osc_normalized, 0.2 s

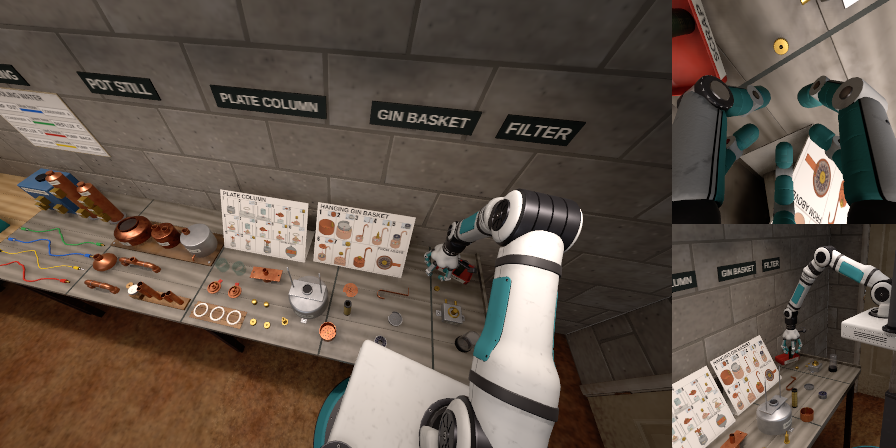R 621 35 903, 1 0 -100, -29 96 0, 50, tips 0 -33 147, 31 -10 147, 19 27 147, -19 26 147, -32 -10 147. Base. Camera 13 218 1812, 56 25 -79, 41 -91 0

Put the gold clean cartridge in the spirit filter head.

[-0.234, 0.248, -0.006, -0.013, 0.004, -0.015, 0.36, 0.000, 0.000, 0.000, 0.000, 0.000, 0.000, 0.000, 0.000, 0.000, 0.000, 0.000, 0.000, 0.000, 0.000, 0.000, 0.000, 0.000, 0.000]
